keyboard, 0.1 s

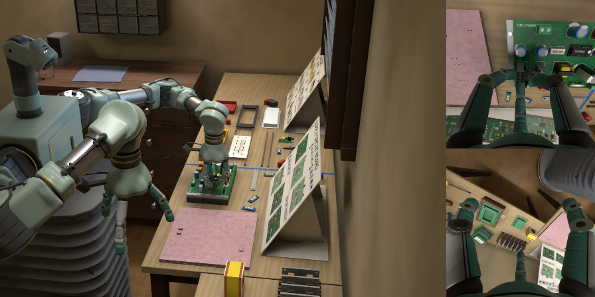R -193 666 953, 0 100 0, 14 0 99, 142, tips 0 -82 147, 71 41 147, -71 41 147. L -35 924 1565, -2 100 0, -39 -1 92, 11, tips 0 13 147, 13 -7 146, -11 -7 147. Base. Camera 984, 0 46 89, 100 0 0

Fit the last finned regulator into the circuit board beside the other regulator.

L> f1 x11
